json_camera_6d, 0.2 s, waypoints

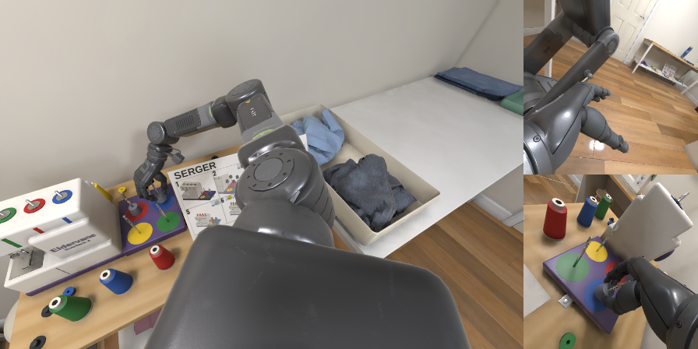R -361 68 723, 0 67 74, -70 53 -48, 22, tips 16 27 124, 24 63 125, 6 64 125, -10 43 56, -22 42 51. L -8 896 386, 65 76 -3, -69 56 -46, 96, tips 15 12 123, 21 -106 124, 4 -106 125, -13 -107 122, -28 -104 102. Base. Head -77 49. Camera 1432, 1 -66 -75
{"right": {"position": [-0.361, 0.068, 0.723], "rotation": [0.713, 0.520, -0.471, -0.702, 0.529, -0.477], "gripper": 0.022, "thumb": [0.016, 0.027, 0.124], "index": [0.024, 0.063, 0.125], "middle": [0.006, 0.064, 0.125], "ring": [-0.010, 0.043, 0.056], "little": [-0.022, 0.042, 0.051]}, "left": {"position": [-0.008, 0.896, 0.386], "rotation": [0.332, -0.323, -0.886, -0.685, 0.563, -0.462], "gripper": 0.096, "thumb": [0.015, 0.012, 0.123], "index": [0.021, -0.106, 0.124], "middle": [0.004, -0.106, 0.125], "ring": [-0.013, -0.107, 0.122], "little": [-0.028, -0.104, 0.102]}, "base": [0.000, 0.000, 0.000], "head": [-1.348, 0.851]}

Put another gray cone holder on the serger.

{"right": {"position": [-0.362, 0.079, 0.735], "rotation": [0.712, 0.521, -0.470, -0.702, 0.528, -0.478], "gripper": 0.007, "thumb": [0.018, 0.054, 0.115], "index": [0.021, 0.049, 0.121], "middle": [0.006, 0.052, 0.120], "ring": [-0.010, 0.043, 0.055], "little": [-0.022, 0.042, 0.051]}, "left": {"position": [-0.007, 0.897, 0.386], "rotation": [0.341, -0.322, -0.883, -0.679, 0.566, -0.468], "gripper": 0.096, "thumb": [0.015, 0.012, 0.123], "index": [0.021, -0.106, 0.124], "middle": [0.004, -0.106, 0.125], "ring": [-0.013, -0.107, 0.122], "little": [-0.028, -0.104, 0.102]}, "base": [0.000, 0.000, 0.000], "head": [-1.346, 0.849]}
